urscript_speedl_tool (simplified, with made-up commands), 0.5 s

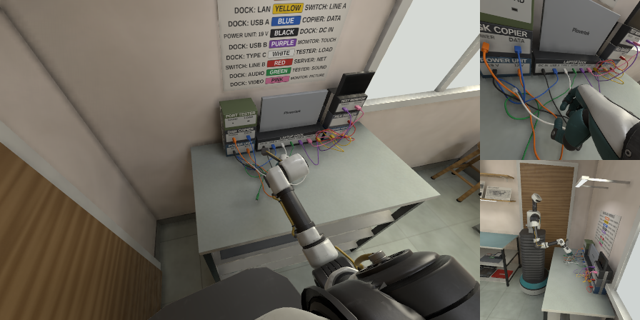R 149 623 506, -28 95 15, 45 -1 89, 8, tips 18 31 107, 18 64 107, 7 43 74, -10 40 66, -22 39 59. Base. Head -21 47. Camera 1498, 0 74 68, 100 0 0

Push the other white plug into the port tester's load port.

speedl(in_tool([-0.012, -0.003, 0.006, 0.03, -0.03, -0.04]), a=5)
rq_move(234)
set_thumb([0.000, 0.000, 0.000])
set_index([0.000, 0.000, 0.000])
set_middle([0.000, 0.000, 0.000])
set_ring([0.000, 0.000, 0.000])
set_little([0.000, 0.000, 0.000])
set_base([0.000, 0.000, 0.000])
set_head([0.00, 0.00])
